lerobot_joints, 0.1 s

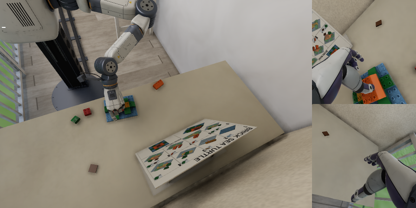R joints 97 35 -82 118 -116 92 -100, 515 -78 244, 0 0 -100, 100 0 0, 96, tips 15 -12 123, 21 106 124, 4 106 125, -13 107 122, -28 104 102. L joints 74 71 -89 118 47 -58 60, 524 308 70, 0 0 -100, -100 -1 0, 49, tips 15 -3 124, 15 -91 125, 6 -43 73, -10 -40 64, -22 -40 57. Torso joints 606. Base. Camera 853 348 738, -42 23 -88, 28 95 11
{"right_j1.pos": 96.8, "right_j2.pos": 35.4, "right_j3.pos": -82.2, "right_j4.pos": 118.1, "right_j5.pos": -116.3, "right_j6.pos": 92.4, "right_j7.pos": -99.6, "right_grip.pos": 100, "right_thumb_x.pos": 14.9, "right_thumb_y.pos": -12.0, "right_thumb_z.pos": 123.1, "right_index_x.pos": 21.1, "right_index_y.pos": 105.6, "right_index_z.pos": 124.2, "right_middle_x.pos": 3.9, "right_middle_y.pos": 106.3, "right_middle_z.pos": 125.3, "right_ring_x.pos": -12.6, "right_ring_y.pos": 106.7, "right_ring_z.pos": 121.6, "right_little_x.pos": -28.2, "right_little_y.pos": 104.4, "right_little_z.pos": 102.2, "left_j1.pos": 74.3, "left_j2.pos": 71.4, "left_j3.pos": -88.6, "left_j4.pos": 118.2, "left_j5.pos": 47.3, "left_j6.pos": -58.2, "left_j7.pos": 59.6, "left_grip.pos": 51, "left_thumb_x.pos": 14.9, "left_thumb_y.pos": -2.8, "left_thumb_z.pos": 124.3, "left_index_x.pos": 14.7, "left_index_y.pos": -91.0, "left_index_z.pos": 125.0, "left_middle_x.pos": 6.2, "left_middle_y.pos": -43.4, "left_middle_z.pos": 72.9, "left_ring_x.pos": -10.1, "left_ring_y.pos": -40.0, "left_ring_z.pos": 63.8, "left_little_x.pos": -22.0, "left_little_y.pos": -40.1, "left_little_z.pos": 57.3, "t1.pos": 605.8, "forward.pos": 0.0, "left.pos": 0.0, "turn_left.pos": 0.0}

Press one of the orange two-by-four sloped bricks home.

{"right_j1.pos": 96.8, "right_j2.pos": 35.4, "right_j3.pos": -82.2, "right_j4.pos": 118.1, "right_j5.pos": -116.3, "right_j6.pos": 92.4, "right_j7.pos": -99.6, "right_grip.pos": 100, "right_thumb_x.pos": 14.9, "right_thumb_y.pos": -12.0, "right_thumb_z.pos": 123.1, "right_index_x.pos": 21.1, "right_index_y.pos": 105.6, "right_index_z.pos": 124.3, "right_middle_x.pos": 3.9, "right_middle_y.pos": 106.3, "right_middle_z.pos": 125.3, "right_ring_x.pos": -12.6, "right_ring_y.pos": 106.7, "right_ring_z.pos": 121.6, "right_little_x.pos": -28.2, "right_little_y.pos": 104.3, "right_little_z.pos": 102.2, "left_j1.pos": 73.1, "left_j2.pos": 70.2, "left_j3.pos": -88.8, "left_j4.pos": 116.3, "left_j5.pos": 46.1, "left_j6.pos": -57.1, "left_j7.pos": 59.9, "left_grip.pos": 51, "left_thumb_x.pos": 15.0, "left_thumb_y.pos": -3.1, "left_thumb_z.pos": 124.4, "left_index_x.pos": 14.9, "left_index_y.pos": -90.5, "left_index_z.pos": 125.0, "left_middle_x.pos": 6.2, "left_middle_y.pos": -43.5, "left_middle_z.pos": 73.6, "left_ring_x.pos": -10.1, "left_ring_y.pos": -40.0, "left_ring_z.pos": 65.8, "left_little_x.pos": -21.7, "left_little_y.pos": -39.8, "left_little_z.pos": 58.6, "t1.pos": 605.8, "forward.pos": 0.0, "left.pos": 0.0, "turn_left.pos": 0.0}
